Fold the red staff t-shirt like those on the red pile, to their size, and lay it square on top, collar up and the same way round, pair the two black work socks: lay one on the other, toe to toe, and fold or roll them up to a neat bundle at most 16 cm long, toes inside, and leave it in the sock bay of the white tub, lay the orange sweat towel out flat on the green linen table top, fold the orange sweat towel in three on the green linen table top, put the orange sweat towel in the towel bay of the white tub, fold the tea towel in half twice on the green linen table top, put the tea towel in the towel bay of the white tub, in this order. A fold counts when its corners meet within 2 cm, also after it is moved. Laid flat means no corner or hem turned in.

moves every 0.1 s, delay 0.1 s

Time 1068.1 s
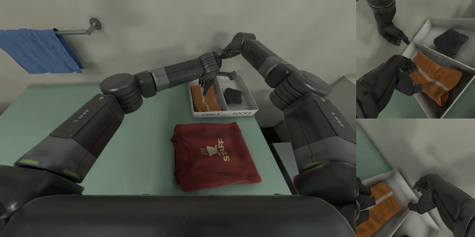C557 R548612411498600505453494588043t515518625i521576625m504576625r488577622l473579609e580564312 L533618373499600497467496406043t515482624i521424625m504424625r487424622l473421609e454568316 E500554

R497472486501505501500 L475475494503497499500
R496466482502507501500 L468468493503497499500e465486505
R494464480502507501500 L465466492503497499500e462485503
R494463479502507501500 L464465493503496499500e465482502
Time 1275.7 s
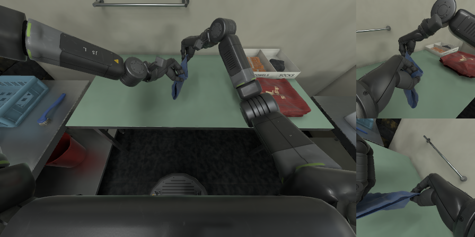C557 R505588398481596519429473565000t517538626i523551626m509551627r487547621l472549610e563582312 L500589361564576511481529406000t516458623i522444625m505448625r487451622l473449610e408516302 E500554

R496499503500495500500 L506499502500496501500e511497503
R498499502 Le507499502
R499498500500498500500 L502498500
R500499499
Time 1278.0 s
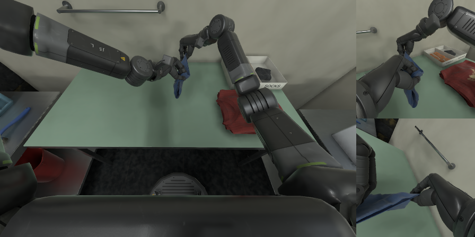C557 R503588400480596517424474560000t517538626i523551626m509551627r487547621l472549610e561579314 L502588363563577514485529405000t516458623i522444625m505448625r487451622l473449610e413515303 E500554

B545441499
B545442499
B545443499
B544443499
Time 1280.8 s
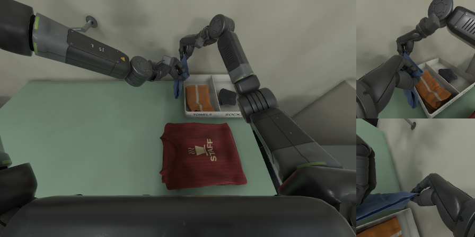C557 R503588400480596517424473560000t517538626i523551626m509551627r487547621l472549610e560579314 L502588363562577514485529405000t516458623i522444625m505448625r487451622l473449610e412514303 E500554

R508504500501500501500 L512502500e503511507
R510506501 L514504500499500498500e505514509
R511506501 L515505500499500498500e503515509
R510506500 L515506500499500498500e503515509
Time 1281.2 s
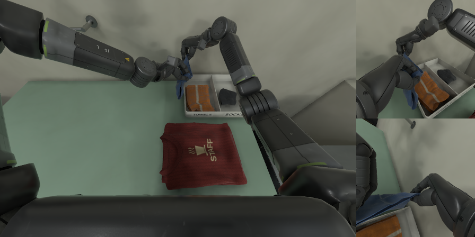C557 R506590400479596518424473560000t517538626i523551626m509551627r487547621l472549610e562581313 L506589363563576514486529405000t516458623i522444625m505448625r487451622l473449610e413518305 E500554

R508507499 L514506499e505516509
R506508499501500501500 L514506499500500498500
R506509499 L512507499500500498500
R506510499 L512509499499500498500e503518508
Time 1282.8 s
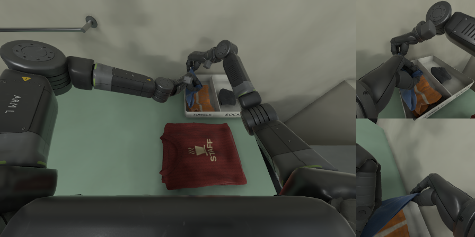C557 R513607400476595520425469559000t517538626i523551626m509551627r487547621l472549610e566591308 L520606364568572512488528405000t516458623i522444625m505448625r487452622l473449610e416547314 E500554

hold
hold
R500500500 L501501497
R501502500501500501500 L501504497500501501500
R503506499501500502500 L502507496501501502500
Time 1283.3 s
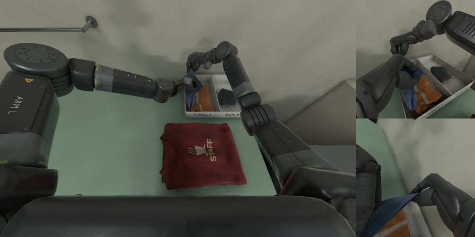C557 R513607400476595520425468559000t517538626i523551626m509551627r487547621l472549610e566591308 L520607364568572512488527405000t516458623i522444625m505448625r487452622l473449610e416548314 E500554

R506508499502500502500 L503509496501501503500
R508510499502500502500 L505511496501500503500
R510510500502500502500 L507511497501500504500
R511510500502500503500 L508511498502500505500
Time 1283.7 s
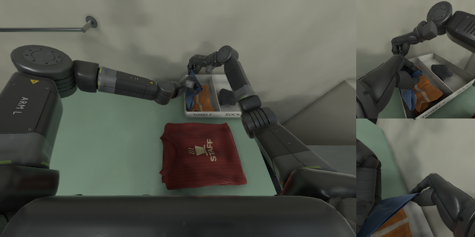C557 R514610400474594522426466558000t517538626i523551626m509551627r487547621l472549610e568594306 L521610364566574513487528405000t516458623i522444625m505448625r487452622l473449610e418550315 E500554

R512510500 L510510498502501505500
R512511499502500502500 L510511497502501505500
R512510499502500502500 L510511497501500504500
R512509499502500502500 L509511498501500504500
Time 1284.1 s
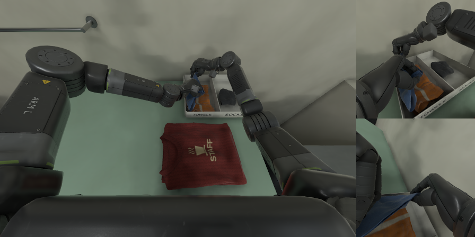C557 R519615400471593524427462557000t517538626i523551626m509551627r487547621l472549610e569597304 L524615364561578514485529406000t516458623i522444625m505448625r487452622l473449610e423551316 E500554

R512510499502500502500 L510511498501500503500e511511502
R512510499502500502500 L510510498502500504500e511513502
R512510499 L510510498501500503500e509514501
R512510499501500502500 L509510498501500504500e510512501
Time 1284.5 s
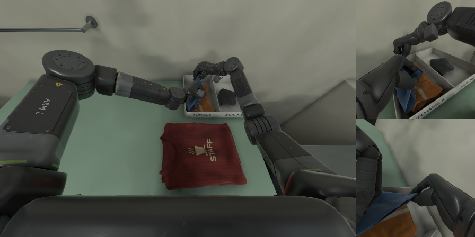C557 R523619400468591526428459556000t517538626i523551626m509551627r487547621l472549610e571599302 L528619364558580516484530406000t516458623i522444625m505448625r487452622l473449610e428554317 E500554

R512509499502500502500 L509510499501500503500
R512511499502500502500 L510511498502500504500
R512510499502500502500 L509510499503500504500
R512510499502500502500 L510510498503500504500
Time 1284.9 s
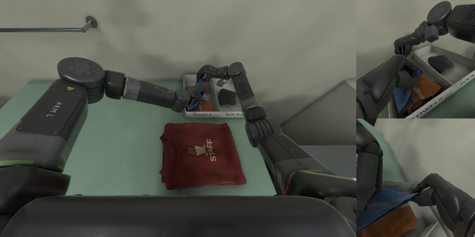C557 R529624400466590528429456555000t517538626i523551626m509551627r487547621l472549610e573601300 L532624364554583517482531407000t516458623i522444625m505448625r487452622l473449610e432558318 E500554

R512510499502500503500 L509509498503499504500e513511500
R511510499502500503500 L510509498503499504500e512514499
R511511498502500503500 L509509498503499504500e512514499
R511509499502500502500 L509510499503500504500
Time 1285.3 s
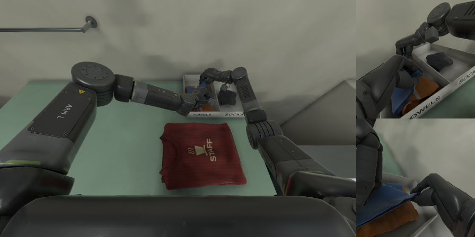C557 R533628400462588530431452554000t517538626i523551626m509551627r487547621l472549610e573602298 L535628363549585521481533408000t516458623i522444625m505448625r487452622l473449610e437562318 E500554

R511510499502500502500 L509509499504499505500
R511509499503500503500 L509509499504499506500
R510509498503500503500 L508507498504499506500e515508498
R507506498502500503500 L505505498503500504500e509510498
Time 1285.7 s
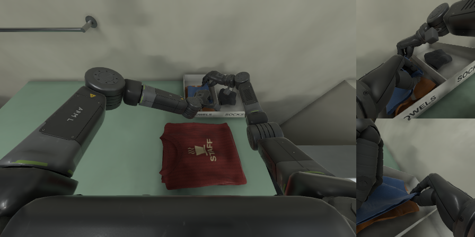C557 R538632400459585532433448553000t517538626i523551626m509551627r487547621l472549610e574603297 L539632363543587525480536409000t516458623i522444625m505448625r487452622l473449610e444565317 E500554

R503504499 L503503498502500503500e504510498
R501501499501500501500
L500500499
hold
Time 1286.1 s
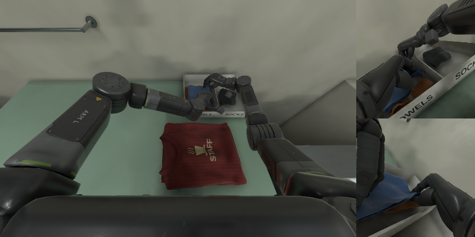C557 R540635400457583534434445552000t517538626i523551626m509551627r487547621l472549610e574604297 L541634363538588528478538410000t516458623i522444625m505448625r487452622l473449610e446568317 E500554

R499499499
hold
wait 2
R497497499 L497498498
R497497498
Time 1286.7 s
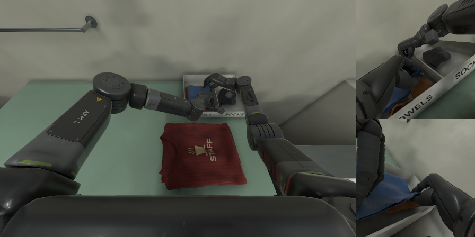C557 R540635400457583534435445552000t517538626i523551626m509551627r487547621l472549610e574604297 L541635363539588528478538410000t516458623i522444625m505448625r487452622l473449610e446568317 E500554

hold
hold
hold
L500499498503500503500t502478490i498516494m500507497r500499500
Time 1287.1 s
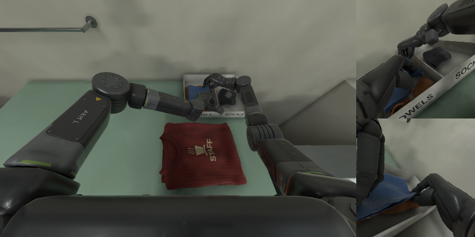C557 R540634400457583534435445552000t517538626i523551626m509551627r487547621l472549610e574604297 L540634363539588528478538410000t516458623i522444625m505448625r487452622l473449610e445568317 E500554

L502499498506499506500t501488495i498509496m499502498r500495500l499496500e508505498
L503499497507499507500t499502500i499500499m499495500r500493500l497490501
L503499497506499507500t499506502i499499500m500494501r500491500l500492500e509507498
L502497497504500506500t499512502i500493500m500489501r500490500l500491500e505507498
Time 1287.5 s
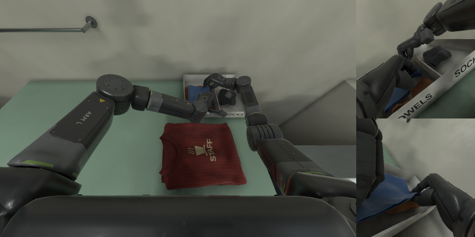C557 R540635400457583534435445552000t517538626i523551626m509551627r487547621l472549610e574604297 L541635363532588534476542413000t515459623i521443625m504445625r487447622l471443610e448570316 E500554

L502497497503500505500t500509501i500496500m500495500r500494500l501496499
L502495496501500505500t500508500i500493500m500493500r500492500l501494499e504503499
L502495495500500505500t500502500i500498500m500499500r500497500l500497500e505502499
L503494495499500505500t500505500i500494500m500495500r500494500l500493500e503501499
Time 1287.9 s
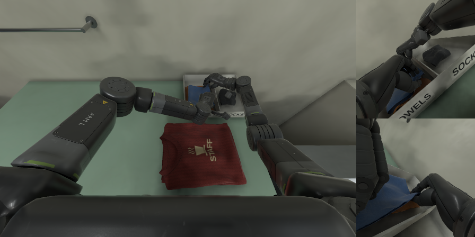C557 R540634400457583534435445552000t517538626i523551626m509551627r487547621l472549610e574604297 L542634362525590537473543414019t515470624i521437625m504436625r487437622l473435609e450571316 E500554

L503492496499500504500t500502500i500498500m500498500r500497500l500496500e503500499
L502492496498500503500t500505500i500495500m500494500r500494500l500494500e501501500
L501490496498501501500t500502500i500498500m500498500r500498500l500498500e498501500
L500489496498501501500t500505500i500496500m500495500r500496500l500496500e497501500
